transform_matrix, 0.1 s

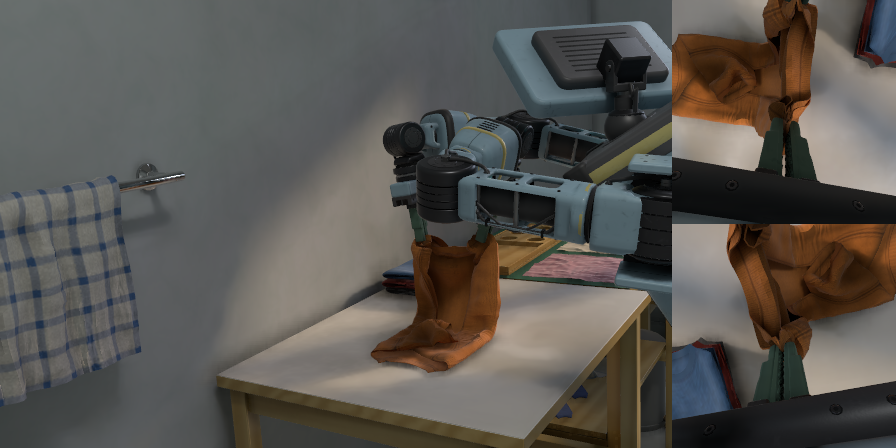R 562 -142 946, -14 3 -99, 17 98 1, 3. L 423 -121 952, 30 -6 -95, -26 -96 -2, 5. Base. Camera 45 1388 1280, 42 -89 -18, -91 -41 -7
right matrix: -0.974 0.173 -0.143 0.562 0.170 0.985 0.033 -0.142 0.146 0.008 -0.989 0.946; gripper: 0.003
left matrix: 0.917 -0.261 0.302 0.423 -0.256 -0.965 -0.058 -0.121 0.307 -0.024 -0.952 0.952; gripper: 0.005
base: 0.000 0.000 0.000

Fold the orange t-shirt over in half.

right matrix: -0.974 0.174 -0.143 0.563 0.172 0.985 0.033 -0.141 0.147 0.007 -0.989 0.945
left matrix: 0.917 -0.260 0.301 0.423 -0.255 -0.965 -0.058 -0.121 0.306 -0.023 -0.952 0.952
base: 0.005 0.029 -0.002
